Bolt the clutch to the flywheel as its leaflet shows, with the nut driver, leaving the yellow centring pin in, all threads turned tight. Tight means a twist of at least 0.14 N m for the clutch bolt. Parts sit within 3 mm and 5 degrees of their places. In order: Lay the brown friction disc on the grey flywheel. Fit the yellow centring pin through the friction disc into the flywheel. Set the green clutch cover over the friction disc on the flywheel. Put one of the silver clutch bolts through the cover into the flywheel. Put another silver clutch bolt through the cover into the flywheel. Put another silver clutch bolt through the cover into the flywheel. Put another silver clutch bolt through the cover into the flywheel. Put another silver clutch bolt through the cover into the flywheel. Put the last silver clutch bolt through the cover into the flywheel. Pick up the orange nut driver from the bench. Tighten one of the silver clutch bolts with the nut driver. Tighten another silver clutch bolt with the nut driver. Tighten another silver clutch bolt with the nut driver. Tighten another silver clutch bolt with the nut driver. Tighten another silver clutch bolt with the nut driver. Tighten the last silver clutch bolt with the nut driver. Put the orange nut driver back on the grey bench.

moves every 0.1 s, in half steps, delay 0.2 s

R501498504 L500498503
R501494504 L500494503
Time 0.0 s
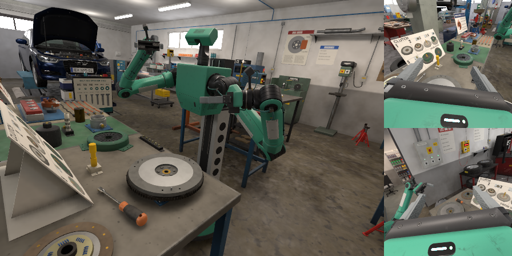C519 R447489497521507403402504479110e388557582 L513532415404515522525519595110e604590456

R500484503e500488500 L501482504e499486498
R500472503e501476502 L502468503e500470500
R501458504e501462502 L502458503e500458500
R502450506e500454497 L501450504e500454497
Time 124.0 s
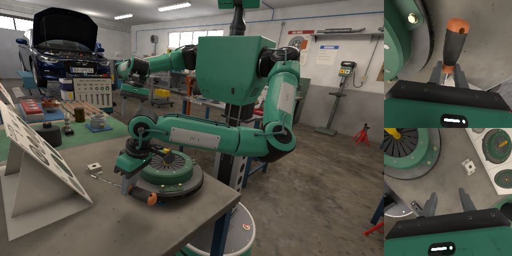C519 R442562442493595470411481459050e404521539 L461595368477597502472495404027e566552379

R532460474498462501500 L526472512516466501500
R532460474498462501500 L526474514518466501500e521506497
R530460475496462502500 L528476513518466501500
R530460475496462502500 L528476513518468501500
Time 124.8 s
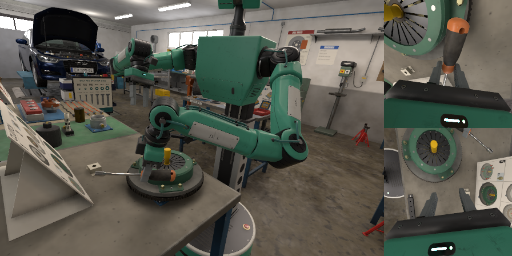C519 R455546430510594467448477418050e403516525 L472584373473595514524521405027e576557379

R530460475492462502500 L531478514518468496500
R530460475493464503500 L528478513518466496500
R530460475491464504500 L528478513520466495500
R530460475490464502500 L531478514520468495500
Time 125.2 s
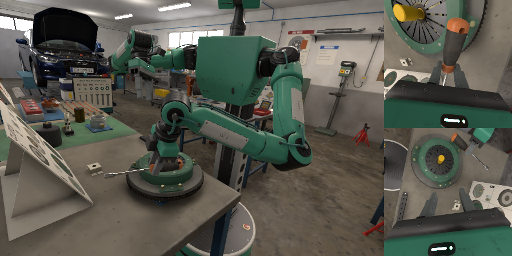C519 R461537424518592466474471408050e404513517 L478580376471594520548532418027e581561381

R530460475489464501500 L531478514518468496500
R530460475488464503500 L528478513519468493500
R532460474486464504500 L528478513519468493500
R530462475486464502500 L529476511519470493500e524492491
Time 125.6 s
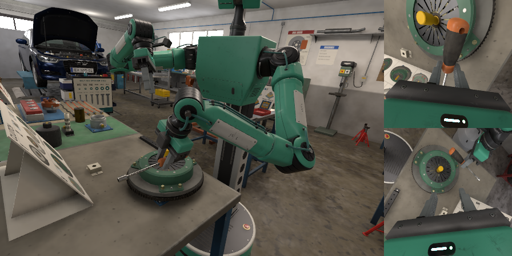C519 R468528417527590465504462407050e406511510 L485575379469591527569541441027e585563383

R530462475486464502500 L528476509519470493500e530486484
R530462475486466504500 L521476508517474494500e516492492
R532462474485466505500 L517480508515480493500e506500499
R532462474484466503500 L511478504513480494500e507488490
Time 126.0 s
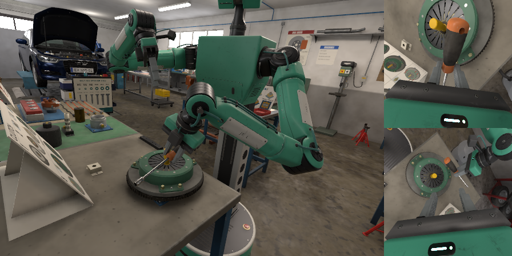C519 R473521412533587463526454415050e408509502 L490571381467589532581544461027e591563381

R532466474484466503500 L505476502513480494500e509478481
R533468471482466504500 L505470502515476493500e504482485
R534474473482468504500 L507464506518472492500e498492492
R530482475484474503500 L508460507520470491500e506480484
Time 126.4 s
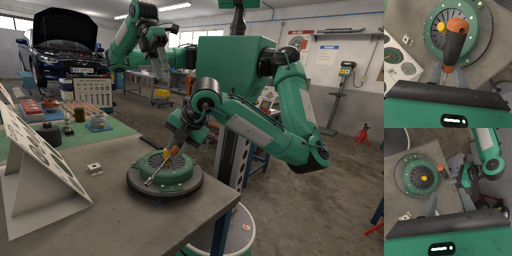C519 R480514405541583462547446431050e411508494 L492566381466587536588543479027e593560379

R526492479487478501500 L509460509520470491500e509476481
R522498485490482502500 L509462509521470488500e501486488
R515502491492488502500 L509462509521472488500e497492495
R507502497 L510462511521472488500e508478485
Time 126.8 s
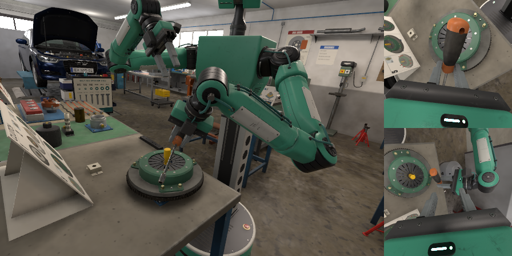C519 R485512400546580462560441446050e414509489 L494558383464584541593537507027e594556376

L510462513521470488500e513474481
L510462513523470487500e506484489
L510462511522472485500
L510464511522474485500
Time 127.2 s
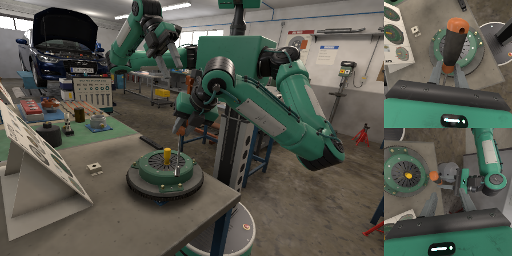C519 R486512399546580462561440448050e414509488 L496550385462580547591524532027e597552373

L510464511522474485500
L510462511522474485500
R501498502 L512462512522472485500
L510466511519476484500
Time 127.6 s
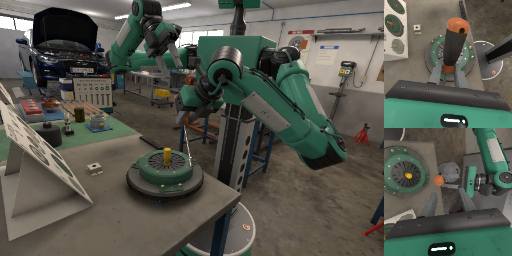C519 R486512399546580462561440448050e414509488 L498543386461576552584507553027e597551372

L509470509518480487500
L506476508514486491500
L503486507506492495500e507486490
L502492504503496497500
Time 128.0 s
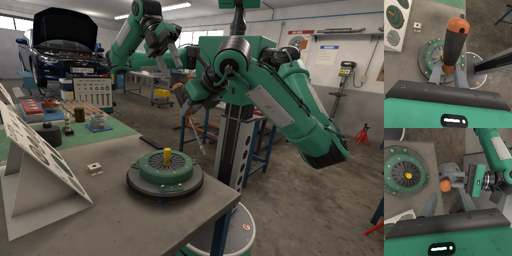C519 R486512399546580462561440448050e414509488 L499537388460572556575491565027e597550372

hold
hold
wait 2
R500498504 L500498504
R498498505 L498498505
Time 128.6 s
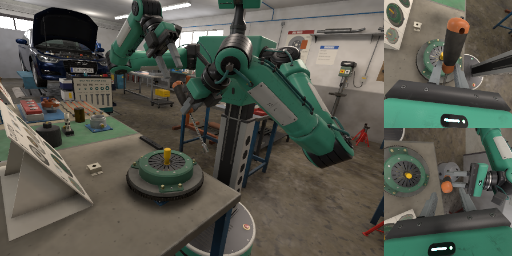C519 R486512399546580462561440448050e414509488 L500536388460572556574489567027e598548370

R498498505
L500498504
hold
hold
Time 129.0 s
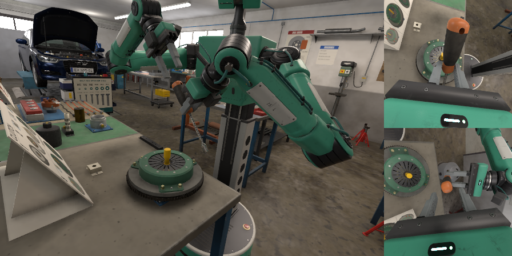C519 R486512400546580462561440448050e414509488 L499536389460572556574489567027e598548371

R511518495498500501500
R518540487
R524550480498498501500
R527552477
R527550478498500501500
